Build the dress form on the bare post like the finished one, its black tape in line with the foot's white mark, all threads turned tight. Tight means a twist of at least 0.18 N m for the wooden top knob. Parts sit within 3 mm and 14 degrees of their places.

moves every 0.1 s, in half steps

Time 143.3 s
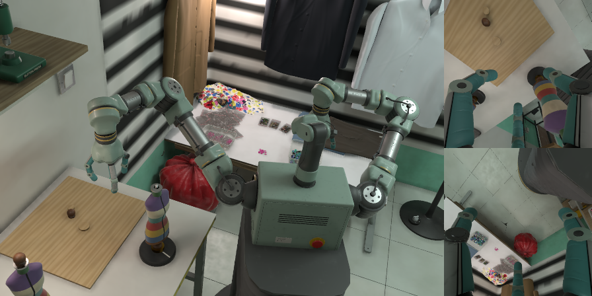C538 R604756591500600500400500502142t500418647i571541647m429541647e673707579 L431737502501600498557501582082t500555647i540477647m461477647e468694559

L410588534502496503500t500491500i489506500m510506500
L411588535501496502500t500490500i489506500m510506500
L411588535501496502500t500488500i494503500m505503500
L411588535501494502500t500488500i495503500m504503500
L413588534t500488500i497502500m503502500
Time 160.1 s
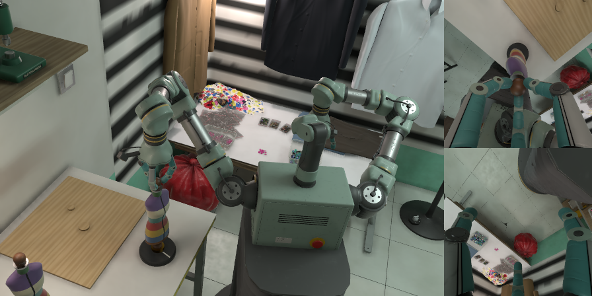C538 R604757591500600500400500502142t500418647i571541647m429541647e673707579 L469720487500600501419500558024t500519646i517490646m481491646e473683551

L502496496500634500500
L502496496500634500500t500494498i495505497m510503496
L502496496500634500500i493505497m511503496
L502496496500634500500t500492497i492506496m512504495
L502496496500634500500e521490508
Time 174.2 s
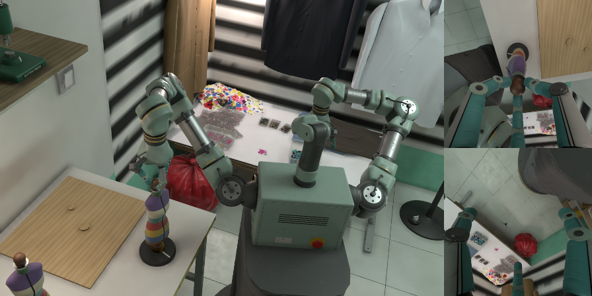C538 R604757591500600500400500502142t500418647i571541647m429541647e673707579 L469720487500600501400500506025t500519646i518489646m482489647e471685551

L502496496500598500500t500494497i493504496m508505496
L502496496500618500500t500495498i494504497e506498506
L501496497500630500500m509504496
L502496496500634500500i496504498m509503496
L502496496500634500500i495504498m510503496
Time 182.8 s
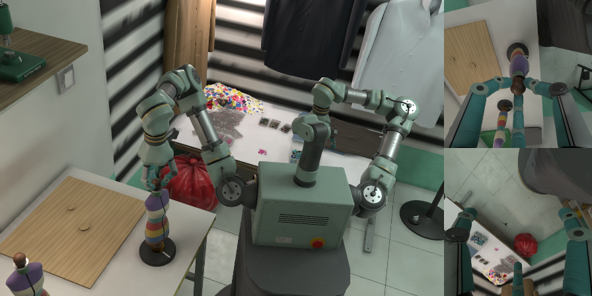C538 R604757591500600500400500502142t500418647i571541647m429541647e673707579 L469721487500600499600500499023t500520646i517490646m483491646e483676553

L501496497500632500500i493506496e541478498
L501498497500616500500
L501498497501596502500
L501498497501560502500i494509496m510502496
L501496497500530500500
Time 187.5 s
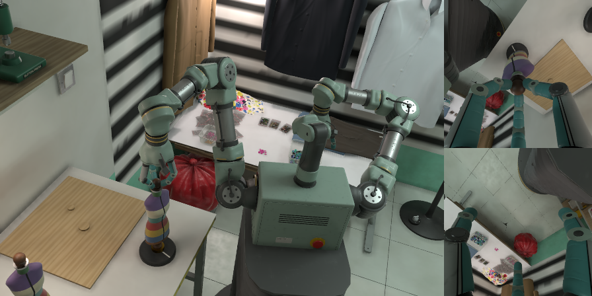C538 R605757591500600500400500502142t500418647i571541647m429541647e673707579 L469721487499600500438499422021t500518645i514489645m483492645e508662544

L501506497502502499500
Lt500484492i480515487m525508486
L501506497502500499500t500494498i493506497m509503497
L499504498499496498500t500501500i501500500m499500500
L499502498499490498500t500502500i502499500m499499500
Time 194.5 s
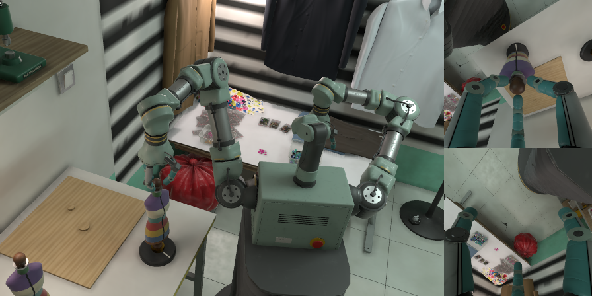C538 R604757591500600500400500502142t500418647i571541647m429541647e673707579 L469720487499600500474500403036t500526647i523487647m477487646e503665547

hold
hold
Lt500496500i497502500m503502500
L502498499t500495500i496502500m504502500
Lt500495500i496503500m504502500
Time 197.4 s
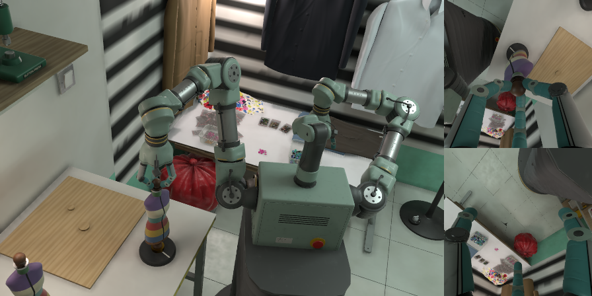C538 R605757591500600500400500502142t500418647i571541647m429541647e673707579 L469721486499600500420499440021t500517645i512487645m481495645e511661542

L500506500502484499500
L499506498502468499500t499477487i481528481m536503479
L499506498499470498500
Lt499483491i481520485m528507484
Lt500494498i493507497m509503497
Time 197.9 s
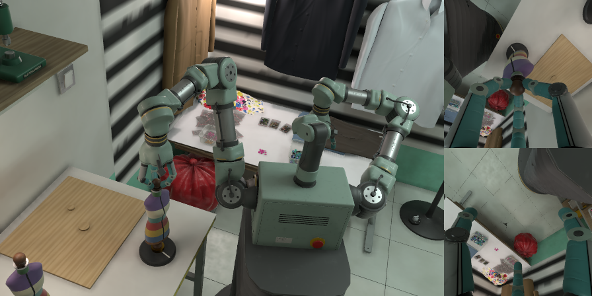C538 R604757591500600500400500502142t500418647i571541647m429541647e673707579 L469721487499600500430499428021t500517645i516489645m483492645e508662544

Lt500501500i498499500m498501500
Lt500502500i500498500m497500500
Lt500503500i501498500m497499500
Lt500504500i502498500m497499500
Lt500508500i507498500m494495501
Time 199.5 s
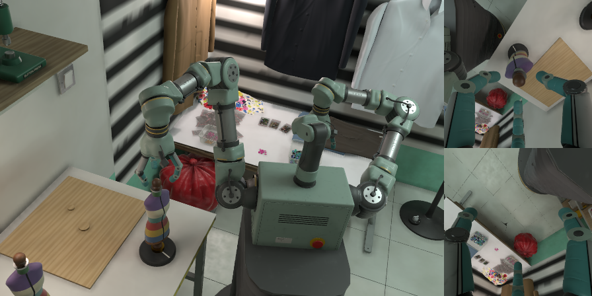C538 R604756591500600500400500502142t500418647i571541647m429541647e673707579 L471712486500600500435500424076t500547647i539477647m461478647e511661542

L585452467503468501500
L599468463500466500500
L604482460500466500500
L604488463499468498500
L586492469501474497500
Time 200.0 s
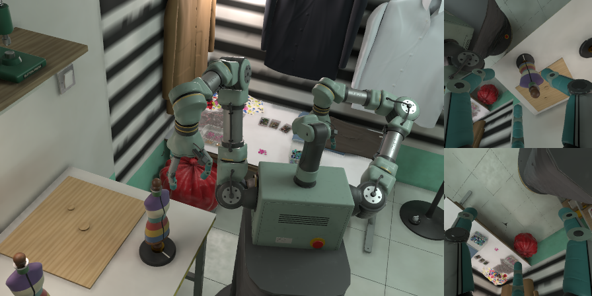C538 R605757591500600500400500502142t500418647i571541647m429541647e673707579 L491705479499600500456500410089t500553647i545474647m454473647e520659540

L564494475499480498500
L537496484
hold
hold
hold
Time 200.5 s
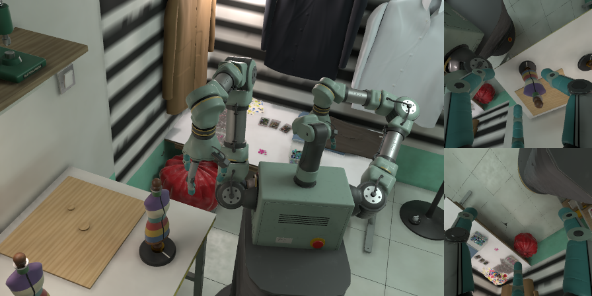C538 R605757591500600500400500502142t500418647i571541647m429541647e673707579 L500704476499600500464500407089t500553647i545474647m454473647e523659539

hold
hold
hold
L498498497
hold
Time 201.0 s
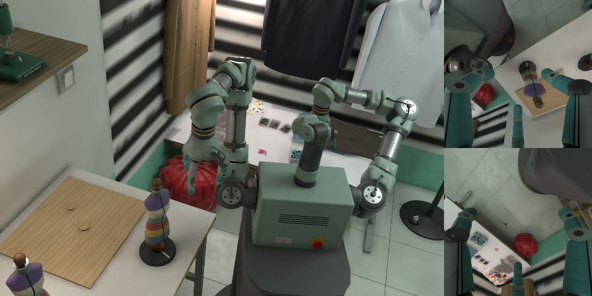C538 R605757591500600500400500502142t500418647i571541647m429541647e673707579 L500704476499600500464500407089t500553647i545474647m454473647e523659539

hold
hold
hold
hold
hold
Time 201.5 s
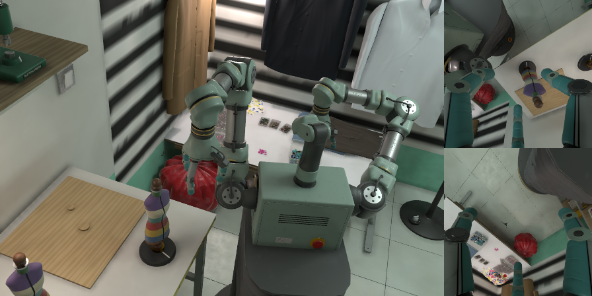C538 R604757591500600500400500502142t500418647i571541647m429541647e673707579 L500704476499600500464500407089t500553647i545474647m454473647e523659539

done
